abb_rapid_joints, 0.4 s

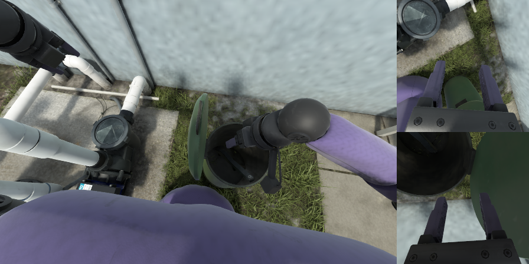R joints 61 50 -60 136 61 -86 56, 323 -75 527, 4 29 -96, -31 91 26, 42. L joints 31 79 2 120 66 -91 -92, 412 346 644, 37 18 -91, 82 -52 23, 44. Torso joints 15. Camera 195 10 901, 35 6 -93, 16 -99 0
T_ROB_R: MoveAbsJ [60.9,49.7,-60.3,135.7,61.2,-85.7,56.2], vmax, fine, tool0;
T_ROB_R: g_MoveTo 41.6;
T_ROB_L: MoveAbsJ [31.4,79.3,2.1,119.9,66.4,-90.7,-92.5], vmax, fine, tool0;
T_ROB_L: g_MoveTo 43.6;
Set_torso [15.0];

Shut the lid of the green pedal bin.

T_ROB_R: MoveAbsJ [77.1,34.4,-55.0,132.7,76.9,-97.9,76.1], vmax, fine, tool0;
T_ROB_L: MoveAbsJ [31.4,79.4,2.4,119.9,66.6,-90.9,-92.5], vmax, fine, tool0;
Set_torso [14.1];
